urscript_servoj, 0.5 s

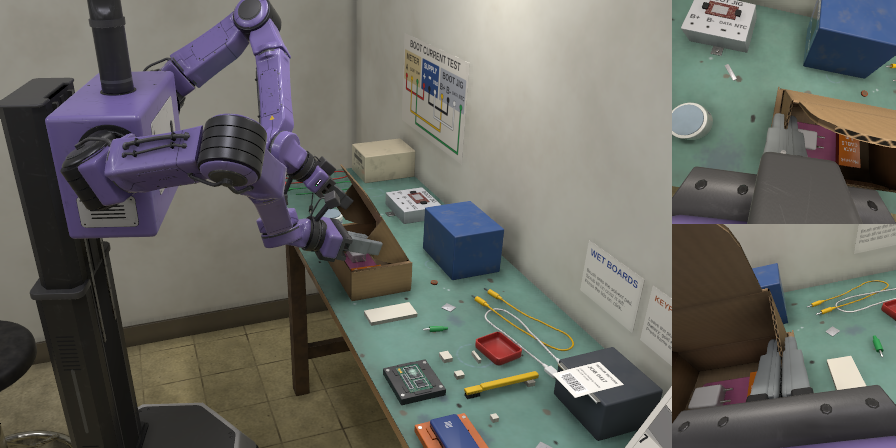R joints 115 30 35 124 -24 73 113, 552 -98 119, 90 25 -35, 26 -96 -1, 6. L joints 128 13 45 122 -95 -78 152, 500 89 137, 68 19 -71, 27 -96 0, 2. Torso joints 735. Base. Camera 444 -1313 779, 2 89 -45, 100 -3 -1
servoj([1.9992, 0.5218, 0.6059, 2.1657, -0.4169, 1.2654, 1.9660]) # right
rq_move(238) # right
servoj([2.2369, 0.2256, 0.7931, 2.1316, -1.6629, -1.3611, 2.6580]) # left
rq_move(249) # left
set_torso([0.735])
set_base([0.000, 0.000, 0.0000])

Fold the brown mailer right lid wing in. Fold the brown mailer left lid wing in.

servoj([1.9596, 0.5169, 0.5802, 2.1579, -0.5535, 1.3410, 1.9737]) # right
rq_move(243) # right
servoj([2.2384, 0.1842, 0.7769, 2.1617, -1.7070, -1.3998, 2.7428]) # left
rq_move(208) # left
set_base([0.000, 0.000, -0.0006])
